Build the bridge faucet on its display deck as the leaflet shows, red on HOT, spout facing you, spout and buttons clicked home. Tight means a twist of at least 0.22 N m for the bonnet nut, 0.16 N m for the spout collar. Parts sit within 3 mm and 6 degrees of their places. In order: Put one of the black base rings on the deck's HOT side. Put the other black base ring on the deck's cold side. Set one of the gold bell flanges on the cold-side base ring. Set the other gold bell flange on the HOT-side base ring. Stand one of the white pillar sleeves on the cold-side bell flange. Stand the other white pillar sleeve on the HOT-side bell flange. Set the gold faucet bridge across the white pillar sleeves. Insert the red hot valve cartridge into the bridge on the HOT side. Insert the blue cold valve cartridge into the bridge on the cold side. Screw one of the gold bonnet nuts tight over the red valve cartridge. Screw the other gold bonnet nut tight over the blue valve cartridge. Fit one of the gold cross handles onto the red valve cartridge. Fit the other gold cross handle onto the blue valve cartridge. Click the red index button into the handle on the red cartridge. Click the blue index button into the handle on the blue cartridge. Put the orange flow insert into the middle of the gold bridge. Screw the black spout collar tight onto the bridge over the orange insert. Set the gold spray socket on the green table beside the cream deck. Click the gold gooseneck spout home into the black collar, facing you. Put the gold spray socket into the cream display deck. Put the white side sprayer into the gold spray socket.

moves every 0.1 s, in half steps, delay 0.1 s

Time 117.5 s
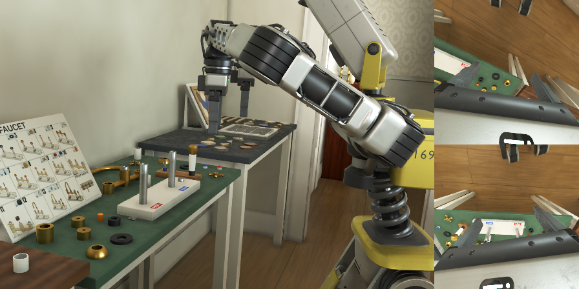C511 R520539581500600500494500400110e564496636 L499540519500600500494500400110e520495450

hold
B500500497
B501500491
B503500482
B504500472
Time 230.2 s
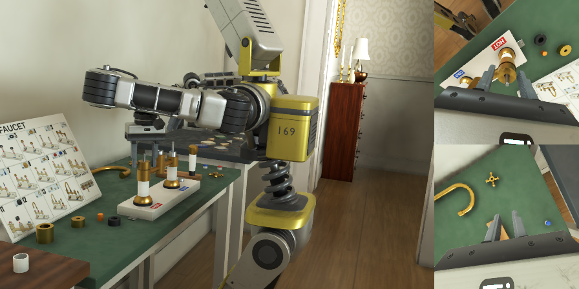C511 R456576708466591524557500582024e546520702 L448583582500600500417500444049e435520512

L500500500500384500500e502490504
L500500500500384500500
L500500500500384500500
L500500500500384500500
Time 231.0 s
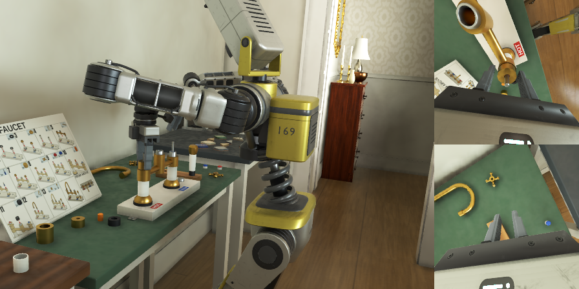C511 R456576708466591524557500582024e546520702 L448583582500600500568500427049e435516512

L500500500500384500500e503486503
L500500500500384500500
L500498500500386500500
L500500500500386500500
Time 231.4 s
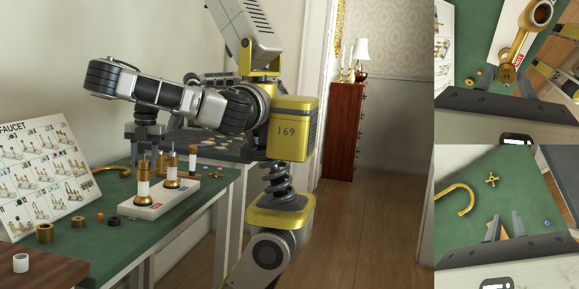C511 R456576708466591524557500582024e546520702 L448583582500600500600500504049e435514513

L500500500500384500500e503486503
L500500500500384500500
L500500500499384502500
L500500500499386502500
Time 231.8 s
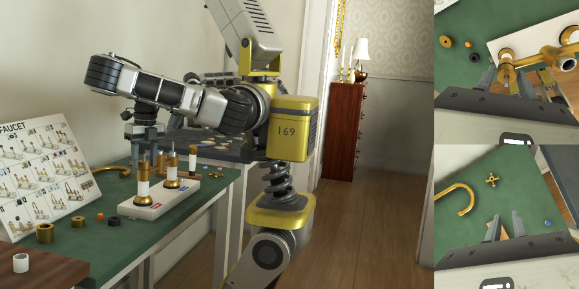C511 R456576708466591524557500582024e546520702 L448583582500600500562500578049e436512513

L500500500500386500500
L500500500500384500500e503484503
L500500500500384500500
L502500501500386500500
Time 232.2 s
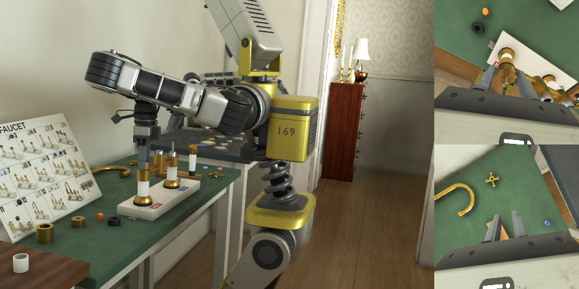C511 R456576708466591524557500582024e546520702 L448583582500600500481500598049e437509514

L501500498500392500500
L500500500500406500500e506484505
L499500502500434500500
L500500500500468500500
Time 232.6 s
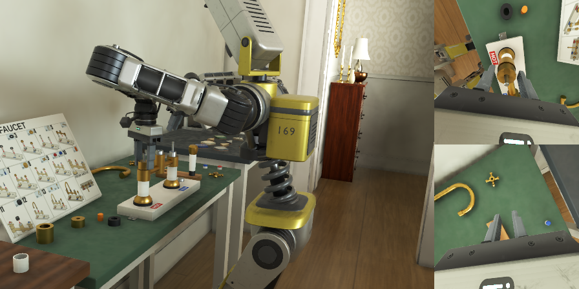C511 R456576708466591524557500582024e546520702 L449583582500600500420500560049e438506514

L500500500500492500500
hold
L500500500
L500500500500500500460
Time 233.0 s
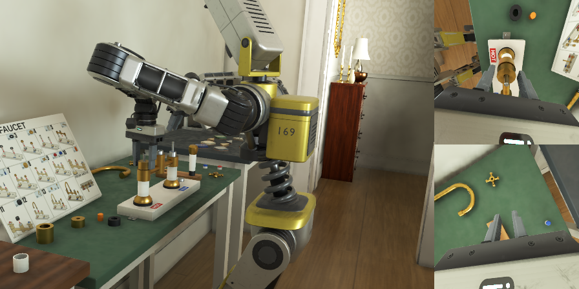C511 R456576708466591524557500582024e546520702 L448583582500600500416500553049e438506514

L500500500500500500460
L500500500500500500460
hold
L499500502500518500500
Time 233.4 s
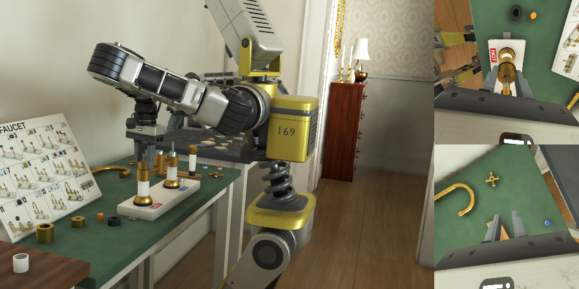C511 R456576708466591524557500582024e546520702 L449583582500600500415500553036e438506514

L499500502500550500500
L499500502500582500500
L499500502500602500500
L499500502500612500500
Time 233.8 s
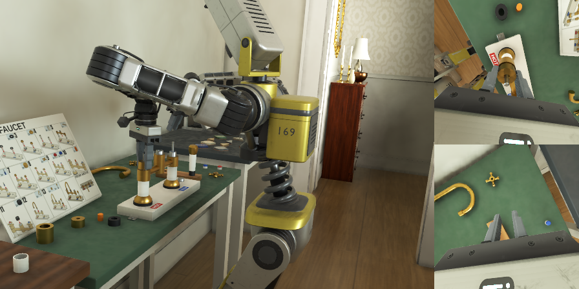C511 R456576708466591524557500582024e546520702 L449583582500600500455500589036e437509514

L499500502500616500500e497508497
L499500502500618500500
L499500502500618500500
L499500502500616500500
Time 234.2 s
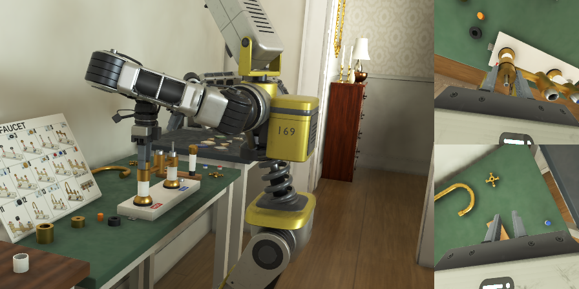C511 R456576708466591524557500582024e546520702 L449583582500600500538500593036e436511513

L499500502500616500500
L499500502500616500500e498506499
L499500502500616500500
L499500502500618500500
